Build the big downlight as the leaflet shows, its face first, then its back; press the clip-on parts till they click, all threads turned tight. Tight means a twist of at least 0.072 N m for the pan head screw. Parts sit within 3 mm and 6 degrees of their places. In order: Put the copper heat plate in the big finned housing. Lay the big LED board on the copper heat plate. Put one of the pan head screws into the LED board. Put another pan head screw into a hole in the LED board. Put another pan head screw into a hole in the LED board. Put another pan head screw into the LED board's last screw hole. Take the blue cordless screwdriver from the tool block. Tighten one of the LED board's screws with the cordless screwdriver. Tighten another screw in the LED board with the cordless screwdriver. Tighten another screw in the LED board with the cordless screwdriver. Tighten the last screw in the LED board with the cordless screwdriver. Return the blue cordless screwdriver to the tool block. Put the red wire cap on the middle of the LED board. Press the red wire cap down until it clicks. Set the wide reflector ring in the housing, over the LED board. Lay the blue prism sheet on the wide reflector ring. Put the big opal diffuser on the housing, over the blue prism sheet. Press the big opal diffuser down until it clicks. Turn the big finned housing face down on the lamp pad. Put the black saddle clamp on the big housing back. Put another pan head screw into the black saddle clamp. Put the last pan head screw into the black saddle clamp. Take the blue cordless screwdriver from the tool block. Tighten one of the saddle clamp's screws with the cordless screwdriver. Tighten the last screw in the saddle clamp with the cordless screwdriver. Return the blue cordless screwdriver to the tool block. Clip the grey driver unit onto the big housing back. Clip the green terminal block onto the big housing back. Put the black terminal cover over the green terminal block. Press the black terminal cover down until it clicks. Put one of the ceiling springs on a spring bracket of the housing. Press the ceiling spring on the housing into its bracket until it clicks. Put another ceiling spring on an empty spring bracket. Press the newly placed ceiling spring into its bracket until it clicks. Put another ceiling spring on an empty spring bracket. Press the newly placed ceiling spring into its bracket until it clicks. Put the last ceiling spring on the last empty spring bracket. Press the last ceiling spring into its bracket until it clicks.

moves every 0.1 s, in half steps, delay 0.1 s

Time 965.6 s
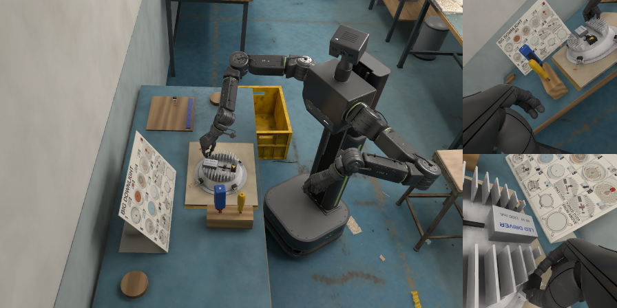C546 R487836568500600501417501445007t512526604i515554605m506538553r491536547l481535543e520767651 L592790483500600500599500511053t513493604i520428605m505428605r491466555l482468550e687764485

R501514501t506527488i503473487
R501514501
hold
hold
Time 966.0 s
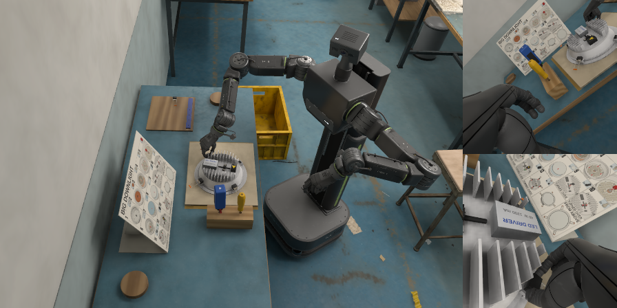C546 R487839568500600501417501445008t513525604i513553605m506538553r491536547l481535542e520768650 L592790483500600500599500511053t513493604i520428605m505428605r491466555l482468550e687764485

R500504503i505475489
hold
hold
R501500501
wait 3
Rt503517494i503484494
R500502503t500503499i500497499
Rt500499500i500501500
Rt500499500i500501500
R501496501t500499500i500502500
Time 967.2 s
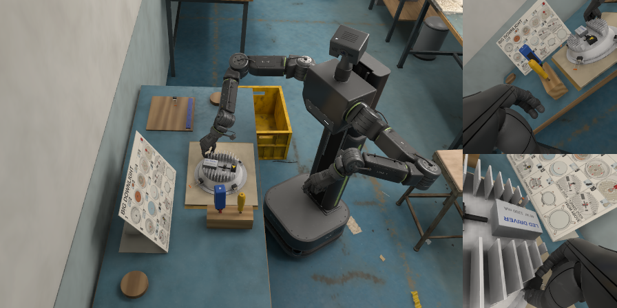C546 R487839568500600501417501444011t513523604i513555605m506538553r491536547l481535542e520768651 L592790483500600500599500511053t513493604i520428605m505428605r491466555l482468550e687764485

R501488501t500498500i500502500
R501482501t500496500i500504500
R501480501i500502500
R501484501t500497500m500499502r500500501l500500501
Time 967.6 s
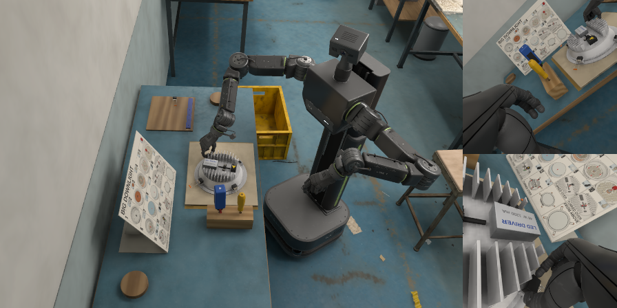C546 R487837568500600501417501445016t513520604i513559605m506538553r491536547l481535542e520767651 L592790483500600500599500511053t513493604i520428605m505428605r491466555l482468550e687764485

Rm500499505r500498503l501499503
R500494503i500501500r500498505l501498505
Rm499500505r500499503l501499503
Rm499500505r500500502l501498503
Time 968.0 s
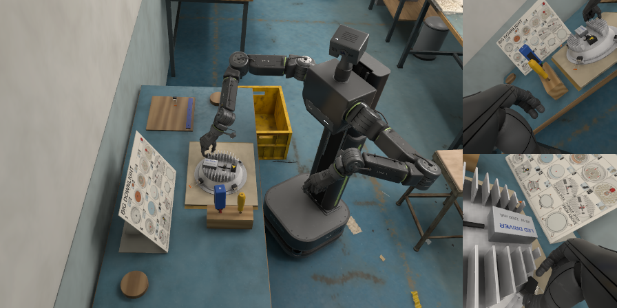C546 R487835568500600501417501445017t513519604i513559605m506537558r491534551l482533547e520767651 L592790483500600500599500511053t513493604i520428605m505428605r491466555l482468550e687764485

Rt500502500i500499500r500500504l500499504
Rt500504500i500497500
Rt500504500
Rt500504500i500496500
